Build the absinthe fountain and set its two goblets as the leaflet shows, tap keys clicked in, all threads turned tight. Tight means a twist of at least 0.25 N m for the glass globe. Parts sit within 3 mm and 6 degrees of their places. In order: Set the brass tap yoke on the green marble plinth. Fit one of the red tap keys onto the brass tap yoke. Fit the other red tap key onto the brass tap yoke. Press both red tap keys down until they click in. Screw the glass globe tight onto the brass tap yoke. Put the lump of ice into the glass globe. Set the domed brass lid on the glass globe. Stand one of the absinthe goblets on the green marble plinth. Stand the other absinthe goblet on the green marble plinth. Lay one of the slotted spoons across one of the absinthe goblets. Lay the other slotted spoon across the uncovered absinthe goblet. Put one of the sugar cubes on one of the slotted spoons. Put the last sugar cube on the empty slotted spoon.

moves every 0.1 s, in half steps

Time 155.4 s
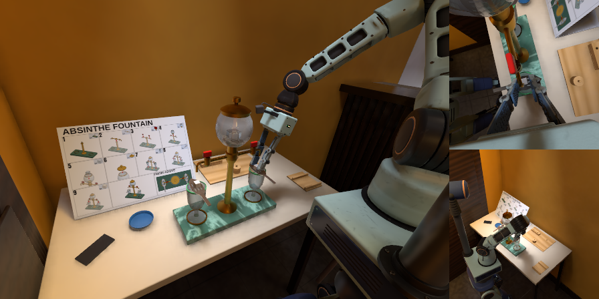C527 R532587402468593482450500587026e617465388

hold
hold
hold
hold
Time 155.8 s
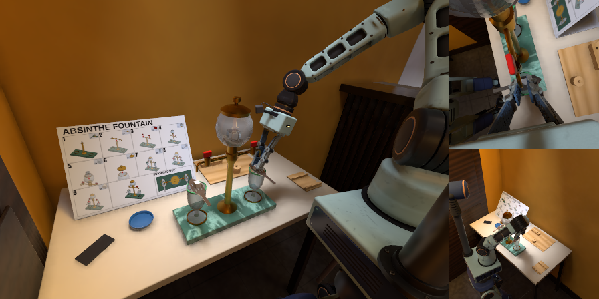C527 R532587401468593482450500587015e617465388

hold
R500498500500500500495
R500498500500500500504
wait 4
R502500500
R502498500
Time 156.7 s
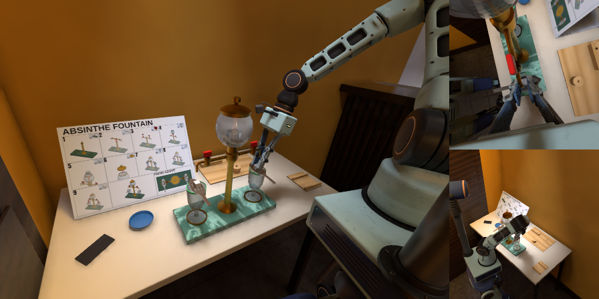C527 R532587402468593482450500587015e617465388

R504498503
R506498503
R506500503
R502502500
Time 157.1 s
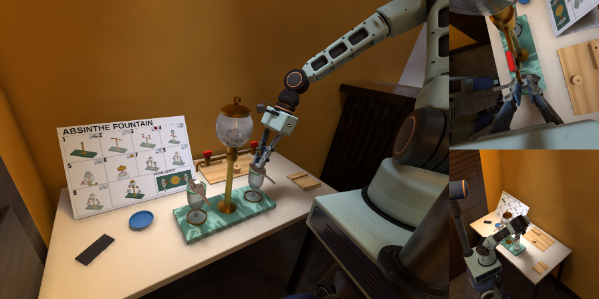C527 R533586402468593482450500587015e618465388

hold
R500502500500500498511
hold
hold
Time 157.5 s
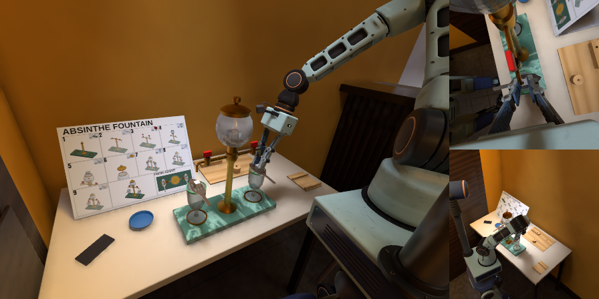C527 R533587402469593482450500587024e617465388

hold
hold
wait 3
R502492502
R506484503500500500504
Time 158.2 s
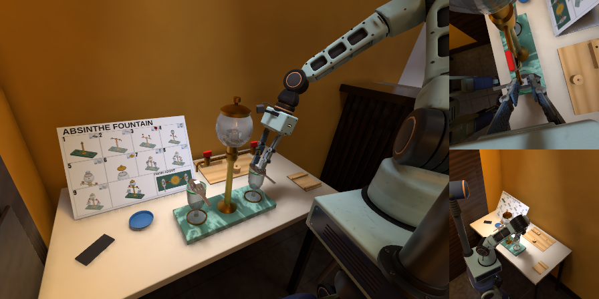C527 R533586402469593482450500587026e617465387

R513476508
R519470511500500500518
R528470516
R538476520498500500526
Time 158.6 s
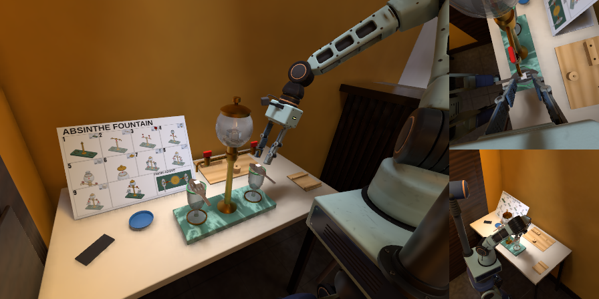C527 R537580405469593483451500587045e622463383

R547484527
R550490530500500502518
R550492530
R549494527
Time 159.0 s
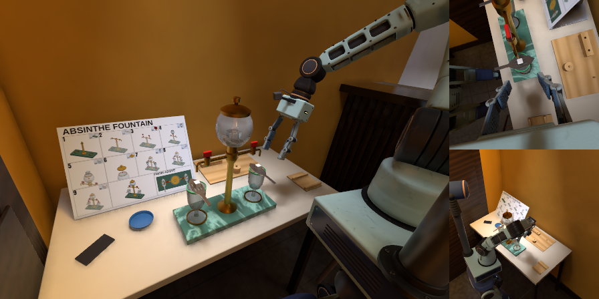C527 R547577411468593482451500587069e630464380

R539496522
R526498514
R511498506
R504500503
